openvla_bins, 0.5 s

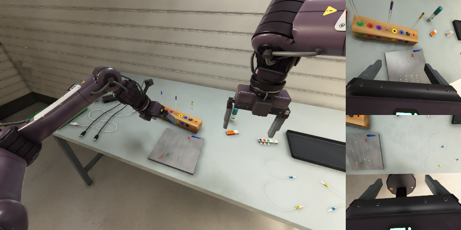R 214 37 435, 0 79 62, 95 19 -24, 110. L -38 17 653, 55 44 71, 75 13 -65, 110. Camera 1353, 0 -78 -62

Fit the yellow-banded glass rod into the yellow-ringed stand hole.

128 128 128 128 128 128 255 180 104 132 164 103 142 255
